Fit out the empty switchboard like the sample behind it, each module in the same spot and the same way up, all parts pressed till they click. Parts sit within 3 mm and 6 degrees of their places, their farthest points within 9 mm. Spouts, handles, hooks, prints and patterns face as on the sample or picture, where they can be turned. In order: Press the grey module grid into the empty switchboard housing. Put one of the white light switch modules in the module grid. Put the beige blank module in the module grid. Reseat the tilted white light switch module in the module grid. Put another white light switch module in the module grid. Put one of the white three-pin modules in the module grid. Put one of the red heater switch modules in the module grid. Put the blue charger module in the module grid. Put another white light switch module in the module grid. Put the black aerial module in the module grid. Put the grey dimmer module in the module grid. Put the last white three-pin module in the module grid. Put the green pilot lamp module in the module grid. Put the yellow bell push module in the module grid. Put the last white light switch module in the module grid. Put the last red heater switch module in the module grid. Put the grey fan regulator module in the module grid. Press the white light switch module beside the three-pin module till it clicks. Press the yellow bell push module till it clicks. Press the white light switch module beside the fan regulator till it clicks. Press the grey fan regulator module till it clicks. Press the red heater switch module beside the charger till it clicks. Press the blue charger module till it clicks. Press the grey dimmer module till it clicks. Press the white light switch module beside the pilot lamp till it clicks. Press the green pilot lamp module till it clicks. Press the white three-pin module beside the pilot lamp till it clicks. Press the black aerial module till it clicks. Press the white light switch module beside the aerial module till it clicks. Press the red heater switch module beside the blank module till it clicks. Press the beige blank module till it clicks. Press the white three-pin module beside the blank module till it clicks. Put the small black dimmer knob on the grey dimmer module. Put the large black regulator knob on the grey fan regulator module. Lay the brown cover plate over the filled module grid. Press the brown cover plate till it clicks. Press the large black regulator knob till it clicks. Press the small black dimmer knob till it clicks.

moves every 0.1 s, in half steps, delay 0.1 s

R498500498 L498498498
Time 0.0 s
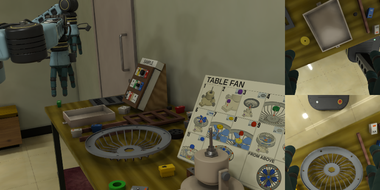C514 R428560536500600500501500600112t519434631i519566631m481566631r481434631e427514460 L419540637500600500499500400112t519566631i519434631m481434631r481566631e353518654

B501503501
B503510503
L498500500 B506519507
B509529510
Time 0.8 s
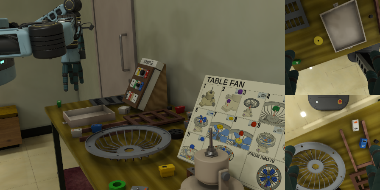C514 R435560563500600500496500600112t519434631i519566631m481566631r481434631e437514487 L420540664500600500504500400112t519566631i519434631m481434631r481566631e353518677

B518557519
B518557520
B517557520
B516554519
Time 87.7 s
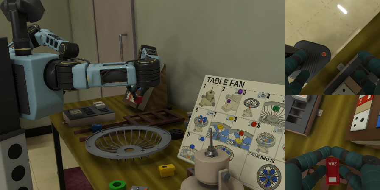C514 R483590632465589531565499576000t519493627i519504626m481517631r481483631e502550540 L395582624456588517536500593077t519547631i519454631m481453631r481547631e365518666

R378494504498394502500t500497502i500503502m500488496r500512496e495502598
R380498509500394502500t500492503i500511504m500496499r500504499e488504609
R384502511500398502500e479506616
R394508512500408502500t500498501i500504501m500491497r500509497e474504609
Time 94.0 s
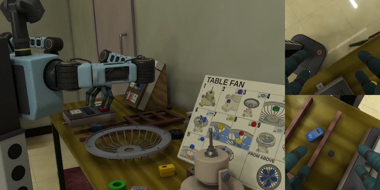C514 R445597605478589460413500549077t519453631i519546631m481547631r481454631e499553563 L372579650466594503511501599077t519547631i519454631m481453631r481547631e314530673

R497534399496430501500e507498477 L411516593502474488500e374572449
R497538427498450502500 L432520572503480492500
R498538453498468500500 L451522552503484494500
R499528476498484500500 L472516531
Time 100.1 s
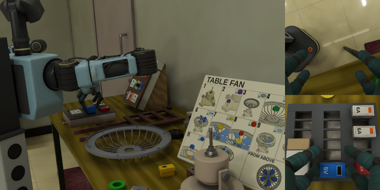C514 R433600631481588543592500540035t519474631i519526631m481528631r481472631e501545557 L355584668474597498494500600077t519547631i519454631m481453631r481547631e294542664

R500522498
R500520498m500483495r500518495
R500520498
hold
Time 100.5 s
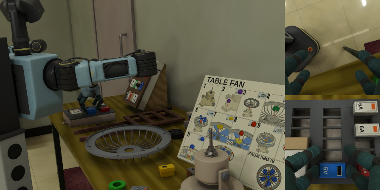C514 R433603631481588543592500540035t519474631i519526631m481528631r481472631e501547558 L355584668474597498494500600077t519547631i519454631m481453631r481547631e294542664

Rm500482495r500519495
hold
hold
R500504498t500487500i500513500m500495498r500506498
R500502498t500479500i500521500m500506500r500495500
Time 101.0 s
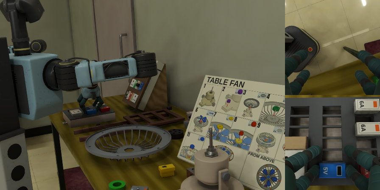C514 R433604631481588543592500540036t519474631i519526631m481528631r481472631e501547558 L355584668474597498494500600077t519547631i519454631m481453631r481547631e294542664

R500500498m500510501r500492500
R500494498i500512500m500512501r500489500
R500484498m500513500r500487500
R500472498500500498500m500512500r500488500e498482502
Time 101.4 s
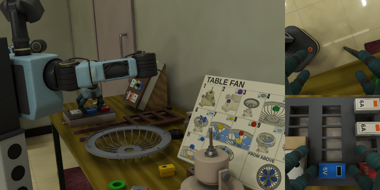C514 R433604631481588543592501540075t519454631i519545631m481536631r481464631e501547558 L356584668474597498494500600077t519547631i519454631m481453631r481547631e294542664

R506456497m500513499r500490500e499472494
R519444496500506500500m500513499r500490500
R559448494500526500500m500512499
R594462490500542500500m500502500r500499500
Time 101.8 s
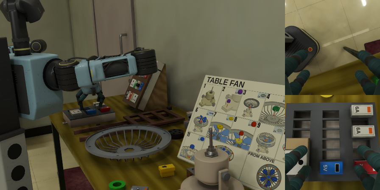C514 R435597631482588543592500538077t519453631i519546631m481548631r481453631e501542555 L355584668474597498494500600077t519547631i519454631m481453631r481547631e294542664

R584480491500538500500m500498500
R551492493
hold
hold
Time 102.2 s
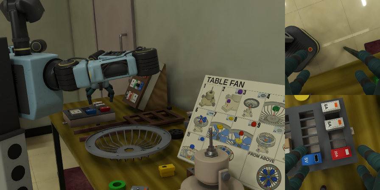C514 R447593630490588546598500521077t519453631i519547631m481548631r481452631e502543547 L356584668474597498494500600077t519547631i519454631m481453631r481547631e294542664

hold
hold
R551498493500524500500t500512500i500488500m500487500r500511500
R604498489500546500500r500512500
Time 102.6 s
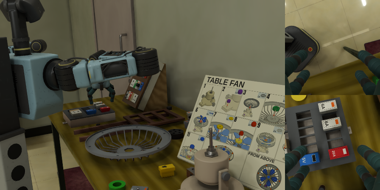C514 R447593630491588546598500520076t519454631i519546631m481548631r481453631e502543546 L355584668474597498494500600077t519547631i519454631m481453631r481547631e294542664

R647500485500564500500t500512500i500489500m500487500r500511500
R662502483500570500500t500512500i500488500m500488500r500512500e495506429
R664504481500572498500t500505500i500490500m500490500r500511500
R664506481500574498500t500505500i500495500m500495500r500505500
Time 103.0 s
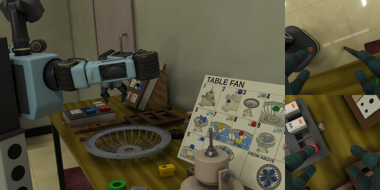C514 R471594629506588546599501485046t519470631i519532631m481532631r481467631e502544534 L356584668474597498494500600077t519547631i519454631m481453631r481547631e294542664

R662506481500574498500t500501500m500499500
R664508479500574498500t500506499i500492498m500493499r500507498
R664510479500572498500t500502500i500498500m500498500r500503500
R664512477500574498500t500507499i500489498m500490498r500511498
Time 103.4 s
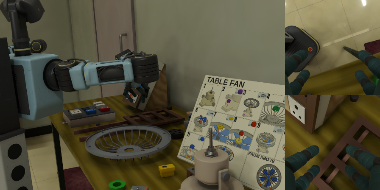C514 R498595626524588540585501447035t519474631i519526631m481526631r481473631e501546529 L356584668474597498494500600077t519547631i519454631m481453631r481547631e294542664

R662514477500574498500t500499500i500501500m500501500r500500501e502496514
R662516477498574498500
R662518477498574498500i500505501m500504501r500496501
R658520478501572496500
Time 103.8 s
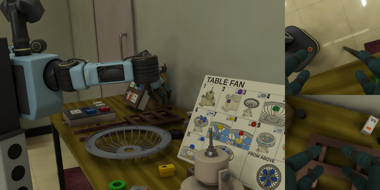C514 R526597622538589526556501417033t519475631i519524631m481525630r481476631e501546532 L356584668474597498494500600077t519547631i519454631m481453631r481547631e294542664

R644524480501566496500
R625526482501558496500
R595530486500544498500
R564530488500530498500
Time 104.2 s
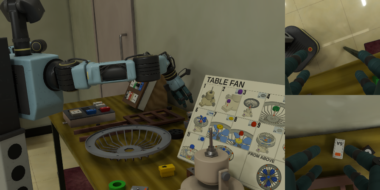C514 R550602619545589510522500402036t519474631i519526631m481526631r481474631e502547541 L356584668474597498494500600077t519547631i519454631m481453631r481547631e294542664

R533522492
R515512496501508496500
hold
hold
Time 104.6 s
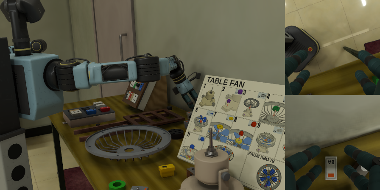C514 R556605618546588506512500401036t519474631i519526631m481526631r481474631e502548543 L356584668474597498494500600077t519547631i519454631m481453631r481547631e294542664

R498500500500500500500
hold
hold
R496504501
R494512503500498500500
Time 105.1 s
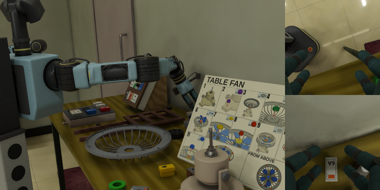C514 R556606618547588506512500401036t519474631i519526631m481526631r481474631e502548544 L356584668474597498494500600077t519547631i519454631m481453631r481547631e294542664

R496522503
R496528501
R498522500e497502508
hold
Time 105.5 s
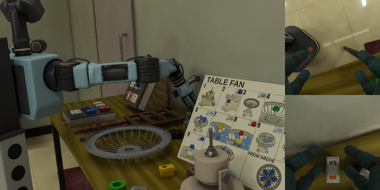C514 R555610619547588506513500401036t519474631i519526631m481526631r481474631e502550544 L356584668474597498494500600077t519547631i519454631m481453631r481547631e294542664

L498500498
hold
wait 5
R498500498t500511500i500488500m500488500r500513500
R498502498
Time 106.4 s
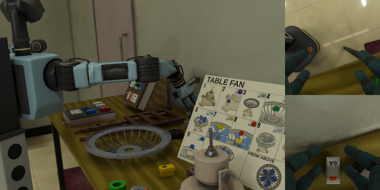C514 R555610619547588506513500401036t519474631i519526631m481526631r481474631e502549544 L356584668474597498494500600077t519547631i519454631m481453631r481547631e294542664

Rt500511500i500489500m500489500r500508500
Rt500503499i500494498m500494498r500507497
Rt500506497i500488494m500486494r500515493
Rt500510494i500480489m500477489r500524488
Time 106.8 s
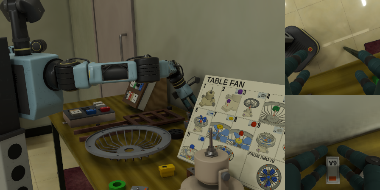C514 R555610618547588506513500401012t519486630i519514630m481518631r481482632e502549544 L356584668474597498494500600077t519547631i519454631m481453631r481547631e294542664

Rt500511495i500481490m500476488r500525488
R498494500t500507497i500489494
R496472499500498500500t500500501i500500501m500485493r500516493
R488448500500492500500t500493503i500510504m500495498r500506498
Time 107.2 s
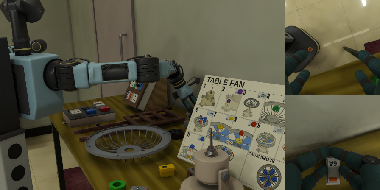C514 R555610619547588506513500401000t519491627i519503625m481517631r481484631e502549544 L356584668474597498494500600077t519547631i519454631m481453631r481547631e294542664

R455434508500466500500t500491503i500512504m500497499r500503499
R415436517500436500500t500496501i500506502m500493498r500507497
R384446525500410500500t500506497i500492496m500483493r500517493
R367456527500398500500t500513494i500482491m500475489r500525488e492490436
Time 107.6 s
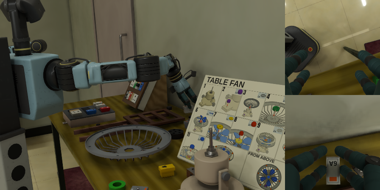C514 R547601621544588516534500406011t519485630i519512629m481519631r481483631e502547536 L356584668474597498494500600077t519547631i519454631m481453631r481547631e294542664

R361466528500392500500t500511495i500484492
R357472528500390500500i500491495
R355478527500388502500t500499501i500500501m500484494r500516494
R353478527500388502500t500492503i500510504m500495498r500506498
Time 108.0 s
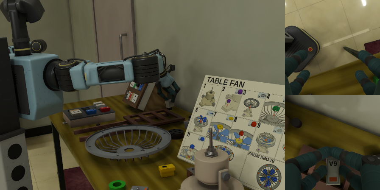C514 R524595626528588538582499443000t519491627i519503625m481517630r481484630e501546528 L356584668474597498494500600077t519547631i519454631m481453631r481547631e294542664

R353480525500390502500t500491503i500512504m500497499r500503499
R354482523500390502500t500496501i500507502m500493498r500507497
R354484521500390502500t500506498i500493497m500483494r500517493e505492527
R354486521500388502500t500513495i500482492m500475489r500525489e507488541
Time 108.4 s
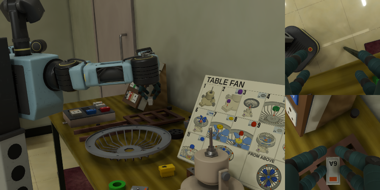C514 R499592630500589546600499502012t519484629i519512628m481519630r481483630e501546529 L356584668474597498494500600077t519547631i519454631m481453631r481547631e294542664

R354488519500388502500i500483492r500524489
R354488519500388502500i500490495
R355490517499388504500t500500501i500500501m500484494r500515494
R357492516499390504500t500493503i500510504m500494499r500505499
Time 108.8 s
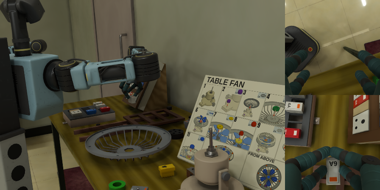C514 R475590634473589537580499560000t519491627i519503625m481518630r481484630e502545540 L356584668474597498494500600077t519547631i519454631m481453631r481547631e294542664

R357494514500390502500t500491503i500512504m500497499r500503499
R357496514500390502500t500495501i500506502m500493498r500507498e484498625
R359500514500390502500t500505497i500493496m500482493r500517493e473498632
R365504513500392502500t500513494i500482491m500475488r500525488
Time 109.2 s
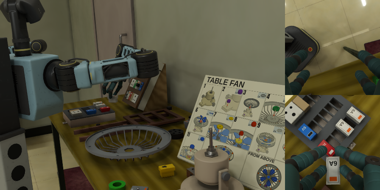C514 R451589636456589513529500596011t519484630i519512629m481519631r481483631e500544559 L356584668474597498494500600077t519547631i519454631m481453631r481547631e294542664

R378508510500402502500
R394514508500414502500t500506498i500490496m500476489
R421524506502436502500t500500501i500500501m500485494r500516494
R447530503502456502500t500493503i500510504m500495498r500506498
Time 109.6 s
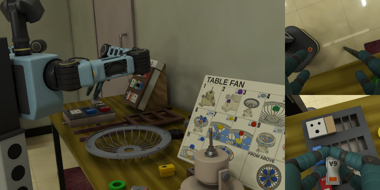C514 R431591637455589487474501596000t519491627i519503625m481517630r481484631e492546579 L355584668474597498494500600077t519547631i519454631m481453631r481547631e294542664

R472524498t500491503i500512504m500497499r500503499
Rt500496501i500507502m500493498r500507497
R497504496500498500500t500506498i500493497m500483494r500517493
Rt500513495i500482491m500475489r500525488
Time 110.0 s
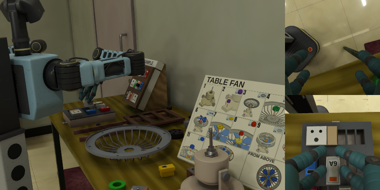C514 R426594638457588481460500592011t519484629i519512629m481519630r481483631e490548582 L355584668474597498494500600077t519547631i519454631m481453631r481547631e294542664

hold
Ri500490495
Rt500499500i500500501m500484494r500516494
Rt500493502i500510504m500494498r500506498
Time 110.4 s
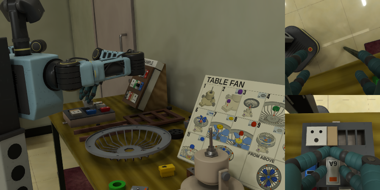C514 R426595638457588481460500592000t519491627i519503625m481518630r481484630e489548582 L355584668474597498494500600077t519547631i519454631m481453631r481547631e294542664

R503500496t500491503i500512504m500497499r500503499
Rt500496502i500507502m500493498r500507498
Rt500505498i500493496m500483493r500517493
Rt500513495i500482491m500475489r500525488
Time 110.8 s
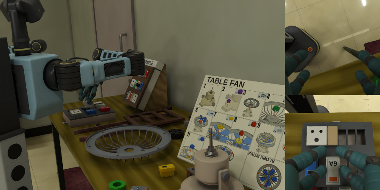C514 R426595637457588481460500592009t519486629i519511628m481518630r481483631e490548582 L355584668474597498494500600077t519547631i519454631m481453631r481547631e294542664

R500498498i500483492
Ri500490495
Rt500500501i500500501m500485494r500516494
Rt500493502i500510504m500495498r500506498
Rt500491503i500512505m500497499r500503499
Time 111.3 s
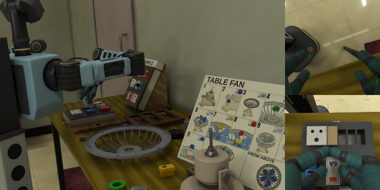C514 R426595638457588481460500592000t519489628i519505626m481518630r481483631e490548582 L355584668474597498494500600077t519547631i519454631m481453631r481547631e294542664

Rt500493502
Rt500502499i500498499m500488496r500511496
Rt500511496i500485493m500479492r500521491
Rt500513494i500481490m500475489r500525488
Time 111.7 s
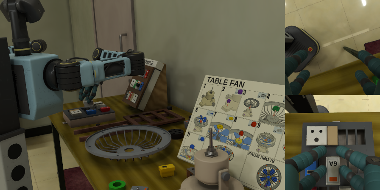C514 R426595638457588481460500592004t519488628i519508627m481518630r481483630e490548582 L355584668474597498494500600077t519547631i519454631m481453631r481547631e294542664

R501506496t500509496i500486493
R499514496t500504498i500494497m500478490r500522489
R499522496t500497502i500503502m500488496r500513495
R498524498t500490504i500513505m500497499r500503499
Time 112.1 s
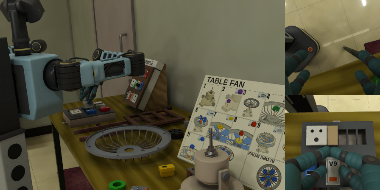C514 R426597637457588481460500592000t519491627i519504625m481518630r481484630e490549582 L355584668474597498494500600077t519547631i519454631m481453631r481547631e294542664

R498524498t500491503e498506502
R500522498t500499501i500503501m500490497r500510497e500502500
R500522498t500509496i500488494m500480492r500520492
R500522498t500513495i500481491m500475489r500525489
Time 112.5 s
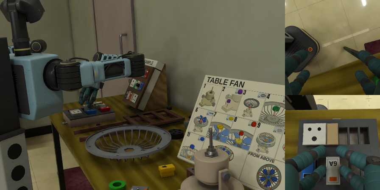C514 R426601637457588481460500592006t519487629i519510628m481518631r481484630e490550582 L355584668474597498494500600077t519547631i519454631m481453631r481547631e294542664

R500522498
R501520496t500504498i500494497m500478490r500522490
R501518496t500497501i500504502m500487495r500513495
Rt500491503i500513505m500497499r500503499
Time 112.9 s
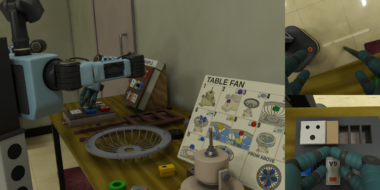C514 R426604637457588481460500592000t519491627i519504625m481518630r481484630e489551582 L355584668474597498494500600077t519547631i519454631m481453631r481547631e294542664

hold
Rt500499501i500502501m500490497r500510497
Rt500509496i500488494m500480492r500520491
Rt500513495i500481491m500475489r500524489
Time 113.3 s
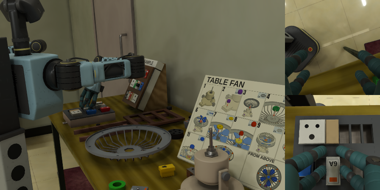C514 R426604637457588481460500592006t519487629i519509628m481518630r481484630e490551582 L355584668474597498494500600077t519547631i519454631m481453631r481547631e294542664

Rr500524489
Rt500505498i500492496
Rt500502499i500496498m500479491r500521491
Rt500496501i500504501m500487495r500512495
R502500498t500485504i500518505m500502500r500497500
Rt500479504i500527506m500511501r500487501
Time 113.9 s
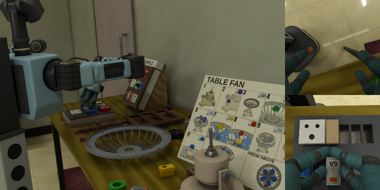C514 R426604637457588481460500592000t519489627i519505625m481518630r481484630e490551582 L355584668474597498494500600077t519547631i519454631m481453631r481547631e294542664

Rm500512501r500486501
Rm500511501r500488501
R501496496t500497500m500505500r500494500
R499490496i500502500r500494500
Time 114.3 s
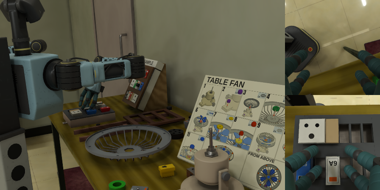C514 R426604638457588481460500592043t519470631i519529631m481529631r481474631e489551582 L355584668474597498494500600077t519547631i519454631m481453631r481547631e294542664

R501482496t500501500
R501474496t500501500r500494501
R501470496
R501476496r500498501
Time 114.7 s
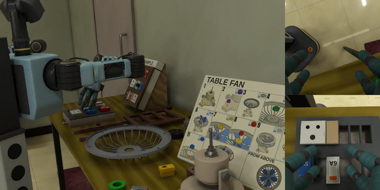C514 R426601637457588481460500592044t519470631i519530631m481530631r481469631e490550582 L355584668474597498494500600077t519547631i519454631m481453631r481547631e294542664

Rr500501500
Rr500502500
hold
hold
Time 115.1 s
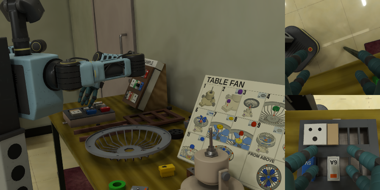C514 R426599637457588481460500592043t519470631i519530631m481530631r481469631e490549582 L355584668474597498494500600077t519547631i519454631m481453631r481547631e294542664

R519488494500510500500t500493500i500507500m500507500r500494500
R542478487500526500500t500483500i500517500m500517500r500484500
R580476478500548500500t500484500
R611480468502566500500e555490386
R636486463500580500500e555490360
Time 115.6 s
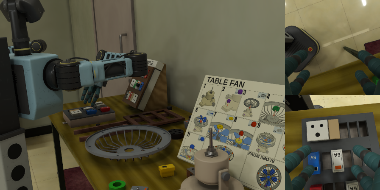C514 R434596636454588489476500597072t519455631i519544631m481544631r481457632e496548571 L355584668474597498494500600077t519547631i519454631m481453631r481547631e294542664

R646492461500586500500e544494350
R651496459500590500500e529500353
R651500459500590500500e514500361 Le502502502
R651502459498588500500
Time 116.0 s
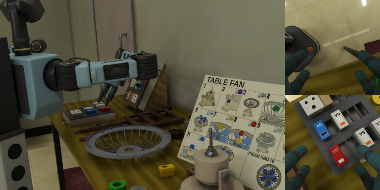C514 R458595630454588513526500597077t519453631i519547631m481547631r481454631e502547546 L356584668474597498493500600077t519547631i519454631m481453631r481547631e294542664

R651504459498588500500
R650502461500586498500
R648506461500586498500
R649508459500586498500
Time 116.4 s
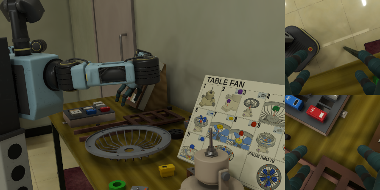C514 R484595624466588533570500572077t519453631i519547631m481547631r481454631e501549528 L356584668474597498494500600077t519547631i519454631m481453631r481547631e294542664

R649508459498586500500
R649508459500586500500
R649508459500586498500
R647510459500584498500
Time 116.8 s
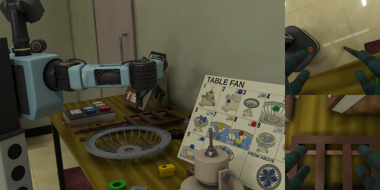C514 R509597618485588545595501530077t519453631i519547631m481547631r481454631e498550518 L356584668474597498494500600077t519547631i519454631m481453631r481547631e294542664

R647512457498584498500
R645516458498584498500
R641518458498582498500
R626520462500574498500e506498513
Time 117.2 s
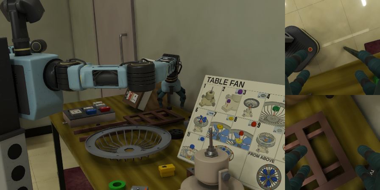C514 R534599611507588546598501482077t519453631i519547631m481547631r481454631e497550517 L356584668474597498494500600077t519547631i519454631m481453631r481547631e294542664

R607522466500564498500e508496517
R580524476501548496500
R552526485499532496500
R527520493
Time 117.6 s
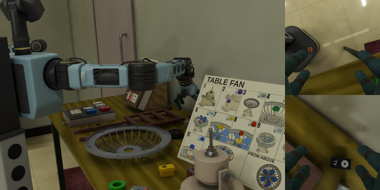C514 R552603606523588541586501449077t519453631i519547631m481547631r481454631e498550519 L356584668474597498494500600077t519547631i519454631m481453631r481547631e294542664

R510512497
R502504500500502498500
hold
R498498500
